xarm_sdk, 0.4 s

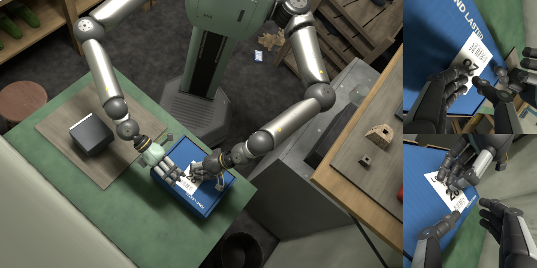R 701 -14 136, 35 84 -41, 52 19 83, 35, tips 0 -27 145, 23 26 147, 0 26 146, -23 26 146. L 658 53 104, 13 -51 -85, 19 -83 53, 5, tips 0 12 145, 23 -11 146, 0 -11 146, -23 -11 146. Base. Camera 1019 -38 1197, -43 7 -90, -21 96 17
right.set_servo_cartesian([701.3, -14.2, 135.7, 116.5, -21.6, 146.9])
right.set_gripper_position(237)
right.move_thumb(0.0, -27.2, 144.9)
right.move_index(23.0, 25.8, 146.8)
right.move_middle(0.0, 25.7, 146.5)
right.move_ring(-23.0, 25.8, 146.3)
left.set_servo_cartesian([658.3, 53.3, 104.2, 148.2, -0.5, 13.2])
left.set_gripper_position(36)
left.move_thumb(0.0, 12.4, 144.7)
left.move_index(23.0, -10.5, 146.0)
left.move_middle(0.0, -10.6, 146.3)
left.move_ring(-23.0, -10.7, 146.5)
base.move(0.0, 0.0, 0.0)

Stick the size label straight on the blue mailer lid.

right.set_servo_cartesian([698.9, -15.7, 134.0, 118.1, -19.7, 148.9])
right.set_gripper_position(242)
right.move_thumb(0.0, -27.3, 144.4)
right.move_index(23.0, 25.8, 146.7)
right.move_middle(0.0, 25.8, 146.4)
right.move_ring(-23.0, 25.9, 146.3)
left.set_servo_cartesian([657.1, 54.1, 94.7, 148.5, 0.1, 13.1])
left.set_gripper_position(89)
left.move_thumb(0.0, 13.3, 145.5)
left.move_index(23.0, -20.7, 150.3)
left.move_middle(0.0, -18.7, 149.4)
left.move_ring(-23.0, -18.7, 149.0)
base.move(0.0, 0.1, 0.0)
